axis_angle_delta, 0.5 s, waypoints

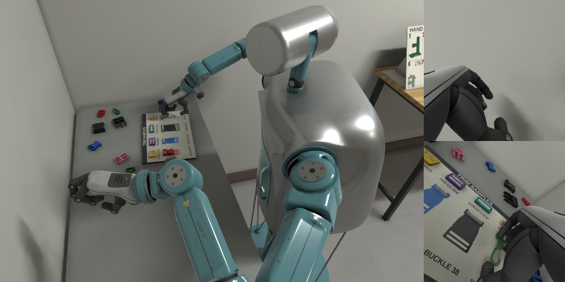R 463 -396 32, 0 0 -100, 99 10 0, 29, tips 16 17 107, 16 78 108, 6 43 74. L 569 261 303, 57 0 -82, -82 0 -57, 23, tips 17 -20 106, 17 -73 107, 7 -43 74. Base. Camera 327 660 852, -2 -74 -67, -100 0 2

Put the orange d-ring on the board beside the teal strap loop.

right position: -2.9 -13.5 -0.6; rotation: 0.02 0.00 -1.00 1.9; gripper: 2.9; thumb: 0.0 0.0 0.0; index: 0.0 0.0 0.0; middle: 0.0 0.0 0.0
left position: 0.0 0.0 0.0; gripper: 2.3; thumb: 0.0 0.0 0.0; index: 0.0 0.0 0.0; middle: 0.0 0.0 0.0
base: 0.0 0.0 0.0
